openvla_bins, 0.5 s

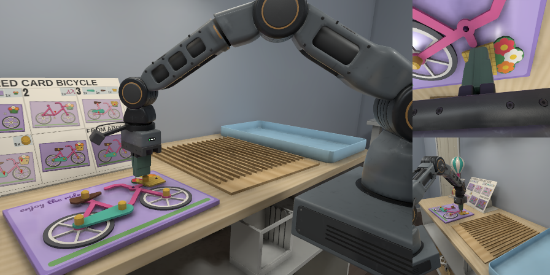R -157 80 692, -2 97 23, -70 -18 69, 0. Base. Camera 291, 2 -97 -23

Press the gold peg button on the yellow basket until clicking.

128 144 132 128 128 128 0 128 128 128
